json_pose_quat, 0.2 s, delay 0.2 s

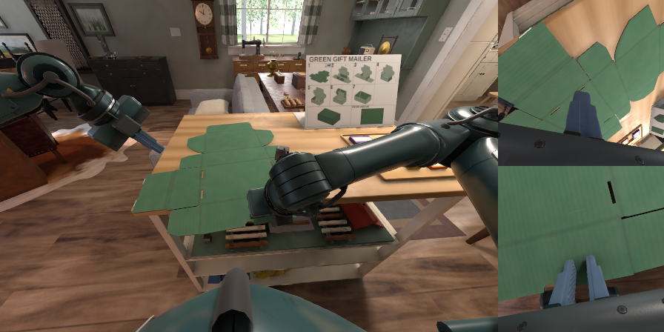R 353 -68 865, 44 5 -90, 11 -99 0, 16. L 492 208 963, 29 -41 -87, 68 -55 48, 0. Base. Camera 114 -6 1202, 77 -5 -64, -6 -100 0
{"right": {"position": [0.353, -0.068, 0.865], "rotation": [0.012, -0.972, -0.056, -0.229], "gripper": 0.016}, "left": {"position": [0.492, 0.208, 0.963], "rotation": [0.252, 0.879, 0.402, 0.047], "gripper": 0.000}, "base": [0.000, 0.000, 0.000]}

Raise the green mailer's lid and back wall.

{"right": {"position": [0.353, -0.066, 0.849], "rotation": [0.013, -0.972, -0.057, -0.227]}, "left": {"position": [0.564, 0.243, 0.964], "rotation": [0.407, 0.691, 0.583, -0.130]}}
